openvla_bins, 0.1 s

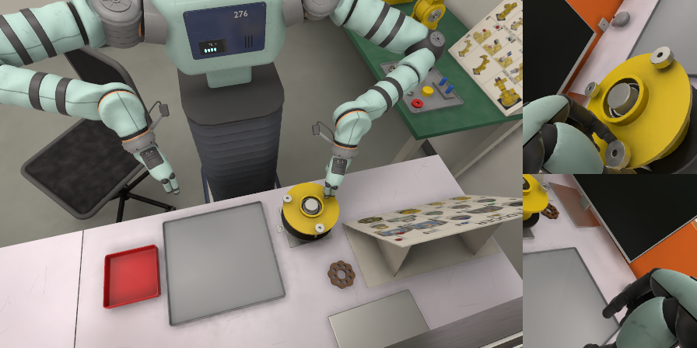R -210 24 664, -1 51 86, 55 72 -42, 20, tips 13 17 104, 13 62 106, 6 37 62. L 181 40 782, -1 49 87, 19 -85 48, 18, tips 13 -18 105, 13 -60 105, 6 -37 62. Base. Camera 832, 1 -50 -86

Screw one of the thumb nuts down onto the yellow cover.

128 128 128 128 128 128 65 128 128 128 128 128 128 128 128 128 128 129 128 128 107 92 57 128 128 128 128 128 128 128 128 128 128 128 128
